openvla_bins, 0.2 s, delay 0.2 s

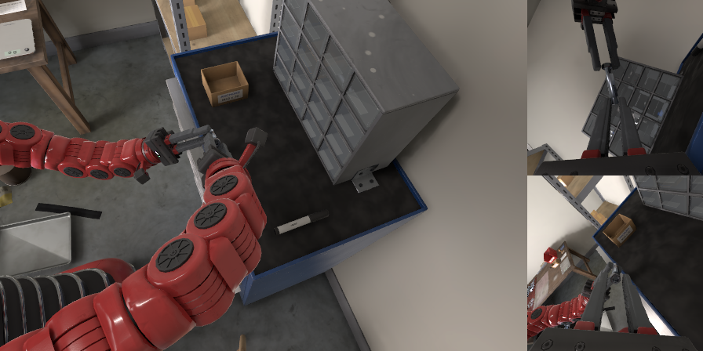R -95 -62 617, -25 -45 86, 72 51 47, 24. L -124 -91 685, 92 -21 -34, 39 68 62, 12. Camera 699, 8 -43 -90

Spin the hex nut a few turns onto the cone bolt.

128 128 128 151 169 52 75 128 128 128 128 128 128 0
